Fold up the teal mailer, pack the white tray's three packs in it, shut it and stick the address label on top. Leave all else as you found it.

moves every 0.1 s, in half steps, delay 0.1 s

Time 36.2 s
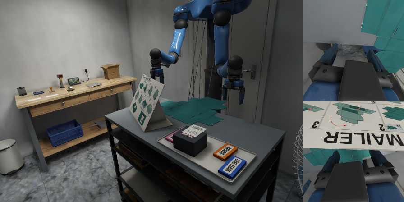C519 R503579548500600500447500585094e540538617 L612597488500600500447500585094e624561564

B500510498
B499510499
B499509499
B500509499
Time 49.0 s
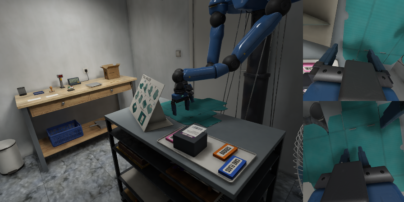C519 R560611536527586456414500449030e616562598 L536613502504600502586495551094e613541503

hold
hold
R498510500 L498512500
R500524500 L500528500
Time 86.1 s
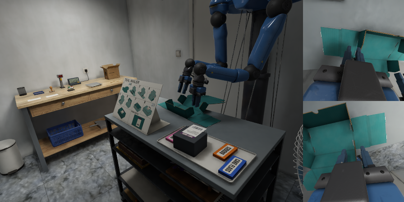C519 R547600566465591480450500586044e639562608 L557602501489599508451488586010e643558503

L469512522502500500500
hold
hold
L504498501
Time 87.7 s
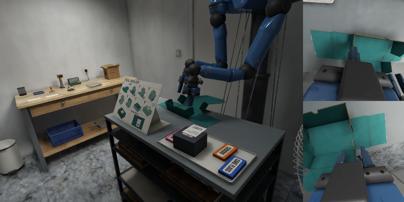C519 R547601566464591479450500586043e640562609 L551603505489599510451486586000e637556503

R500534500490500517496
R502542500489500519491
R502542500489500519500
R500538500489500519500
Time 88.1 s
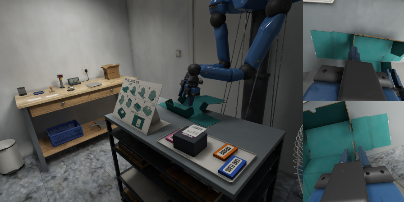C519 R547609566454584473450500586032e648561611 L551603505489599509451486586000e637556503

R500530500492502515500
R500520500495502509468
hold
hold
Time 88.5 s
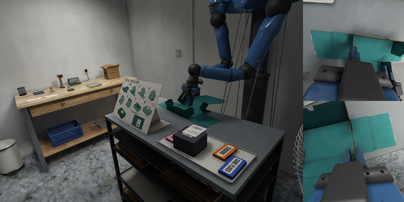C519 R547615566446578469450500587011e653559613 L551603505489599509451486586000e637556503

hold
hold
hold
R498500498505500493500 L504506503
R493504495513500478500 L509520505
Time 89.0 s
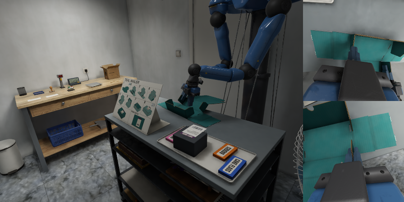C519 R547615566447579469450500587007e653559613 L551604505489599509451486586000e637556503

R487506492519500466500 L515528508
R485506492522500463500 L519526511
R485508492522500463500 L517524509
R485510492522500463500 L508520503
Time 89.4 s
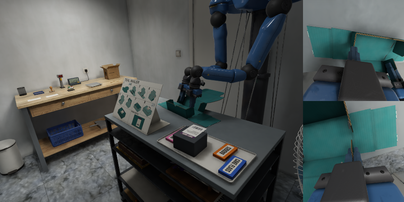C519 R545616564468593482450500587007e639562608 L555607507488599510451486586000e640557504

R487510494522500461500
R487512494522498461500 L497512495
R487512494522498461500
R489512494522500463500
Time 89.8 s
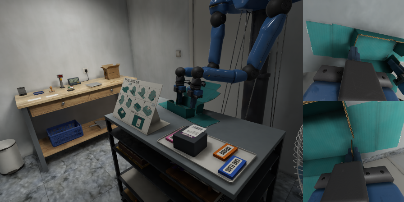C519 R543618563496600498450500587007e619563599 L556608507489599510451486586000e642558504

R490510497516500470500
R494504497508500485500
hold
hold
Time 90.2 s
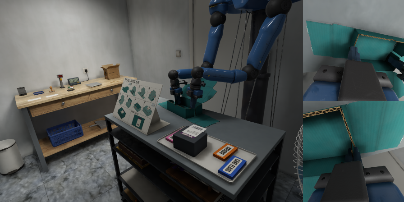C519 R541619562514599508450500587007e605560592 L556608507489599509451486586000e642558504

hold
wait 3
R500498500
hold
hold
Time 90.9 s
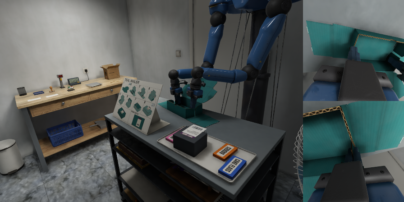C519 R541619562513599508450500587007e605560592 L556608507489599509451486586000e642558504

hold
L494492499500502500500
L493478495500504500500
R498500500 L505470480503506508500
L524474463506506517500
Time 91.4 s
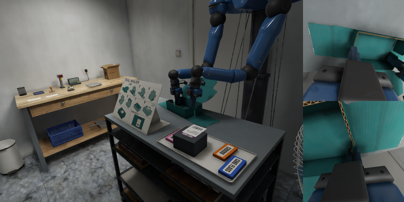C519 R541619562514599508450500587007e605560592 L555605506488599510453485587000e641558504

L542484447506504525500
L551496439508504527500
L552508437510504528500
L544518436510506528500
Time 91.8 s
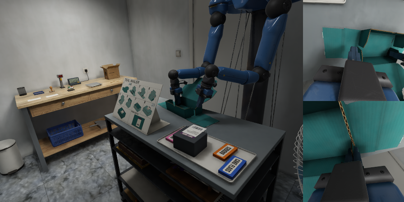C519 R541619562514599508450500587007e605560592 L563603496473595515459474587000e656562502

L540524435510506526500
L540528435512506526500
R500500502494500497500 L542530435514508526500
R500500502489500494500 L541532439513508524500
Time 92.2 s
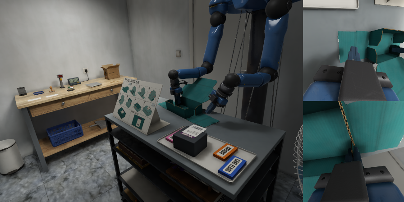C519 R541619562514599507450501587007e605560592 L574608480453584527472456585000e669563504

R500498502487500492500 L531542454513508520500
R498498502487500492500 L518552472516508512500
L506550487513506506500
L500542498510504501500
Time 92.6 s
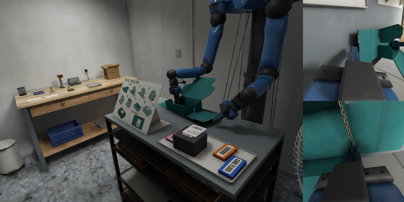C519 R541619563518598498450511586007e604560594 L579618471444573540483443581000e670563503

L494524511
L488504525
L482494538500500500500
R502500502 L477486545
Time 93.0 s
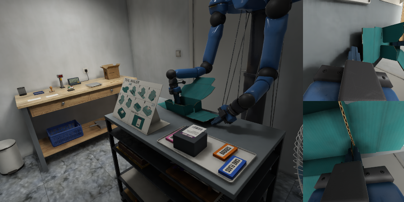C519 R541619562518598498450511586007e604560594 L577622474445571543485441579000e668563501

L477466545
L478446541496498497500
R503500496504500501500 L477440545493496495500
R503502494508500503500 L475440549489496494500
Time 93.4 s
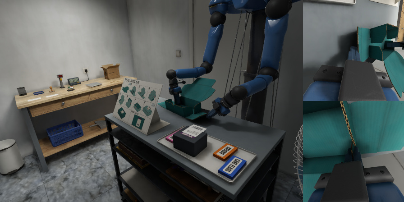C519 R540619563518598500450509586007e604560594 L572614483445573541483443580000e670563504

R503502492509500505500 L474444551483494491500
R505504495510502503500 L474452555480490487500
R503506496508502501500 L471462559478490483500
L470472556479490479500
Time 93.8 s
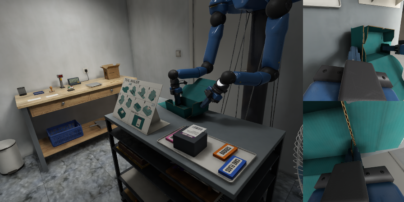C519 R541619562514599507450501586007e605560593 L567602495449582526473456586000e672563505

L476484543485492480500
L482492528491494480500
L490498513
hold
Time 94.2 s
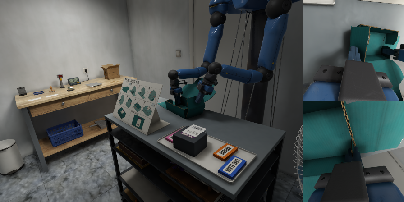C519 R541619562514599508450500586007e605560592 L562598503461591514463470588000e663563504

hold
hold
hold
L492502513495498493510
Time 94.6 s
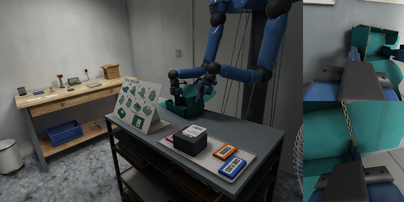C519 R541619562514599508450500586007e604560592 L562598503461591515463470588000e662563504

L484504524490496488525
R500504498 L482506526486496486500
L484510524486496482540
L487520518486496474540
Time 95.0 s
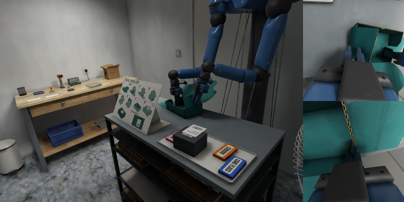C519 R541619562514599508450500586007e605560592 L559599508469595506458481589024e657562505

L492528513489496466533
L496532512496496461500
L498534512504498458500
L503536510514500460495
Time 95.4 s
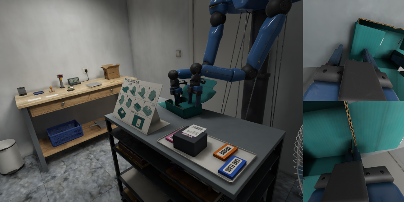C519 R541619562514599508450500586007e605560592 L558606511495600499453498588064e642558507

L509536507517500464490
L515538506516500470500
L519538507514500474486
L521536505514500476500
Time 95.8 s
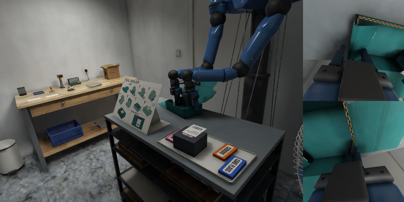C519 R541619562514599508450500587007e605560592 L560613513521597511453500588050e629552506

L521534505511500479492
L522532501509500483500
L519526497506500489460
L511516495503500494460
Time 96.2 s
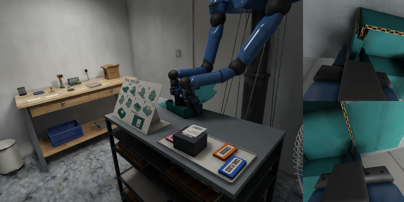C519 R541619562514599508450500587007e605560592 L565620514535592519453500588036e622548504

L505506497500500498471
hold
hold
L500500500
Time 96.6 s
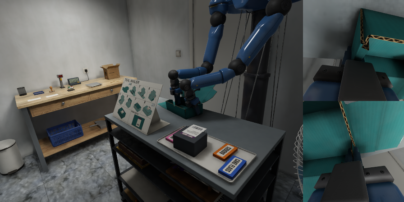C519 R541619562514599508450500587007e605560592 L566621513536591520453499588015e622548504

hold
L500498500
hold
hold
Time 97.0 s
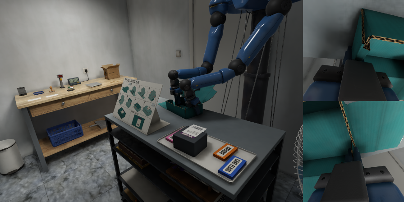C519 R541619562514599508450500586007e605560592 L566621513536591520453499588013e622548504

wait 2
L500496502503502496507
L500494502503502492500
L499494504505500491500
L499498504507500491500
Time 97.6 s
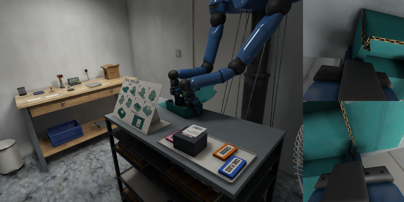C519 R541619562514599508450500586007e605560592 L566621513537591519453500588013e621547504

L499506504505500491500
L500514502
L502520502
L502526502
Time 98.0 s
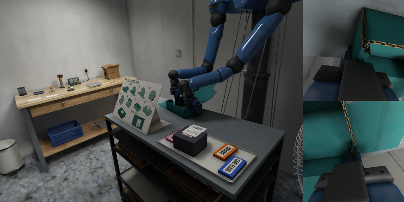C519 R541619562513599508450500586007e605560592 L565621513540589521454500589014e618545503

L504528503503498494507
L504528503505498493500
hold
hold
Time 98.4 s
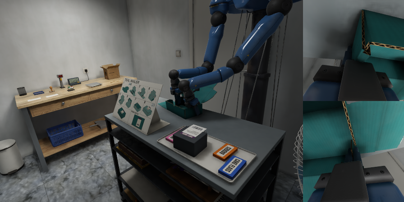C519 R541619562512599507450500586007e605560592 L565622513537591519454500589014e618545504

hold
hold
hold
hold
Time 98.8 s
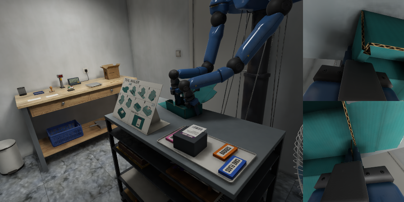C519 R541619562512599507450500586007e605560592 L565623513537591519454500589014e619546504

hold
L507526505
L507530505
L507532505
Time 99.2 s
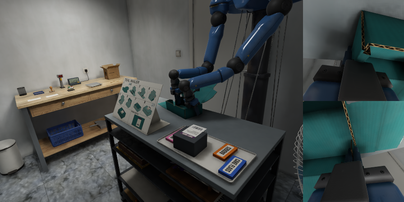C519 R541619562512599507450500586007e605560592 L565623513536591519454500589014e619546504

L507532505
R492504499500500498500 L492504499500500498500
L492504499
hold
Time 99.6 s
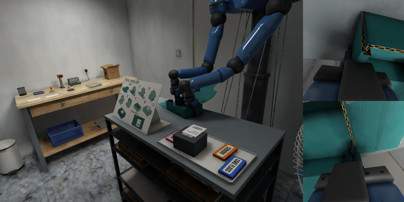C519 R541619562513599507450500587007e605559592 L565623513535592517454501589014e619546504

hold
R500502500500500502500
R500502500500500502523 L504506501503500494490
hold
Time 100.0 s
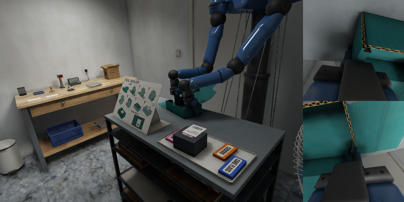C519 R540619562513599507450500586007e605560592 L563623512534592517454501589014e620547504

hold
hold
R498502500
hold
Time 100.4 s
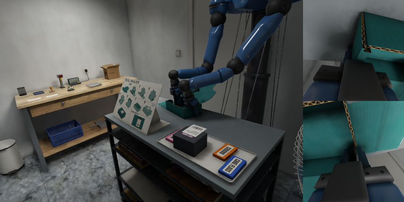C519 R541619562512599507450500586030e605560592 L563623512534592517454501589013e620546504

L504506501
R498486500495502503500
R496466501488504510504
R492444503479504517500
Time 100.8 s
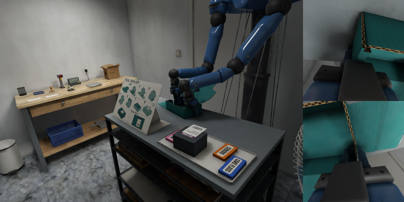C519 R540617562510599505450501587030e606560593 L563623512534592517454501589013e620546504

R487426506473506522496
R473440522467504519500
R458470540462498513483
R448494555458494508500
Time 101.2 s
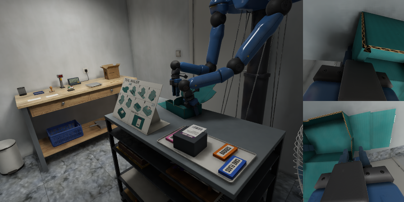C519 R537605564496599486452511587034e613562598 L563623512534592517454501589013e619546504

R442506564459492506476
R442510568459490504500
R442510566459490504492
R446518563462492501500 L504506501507500497500
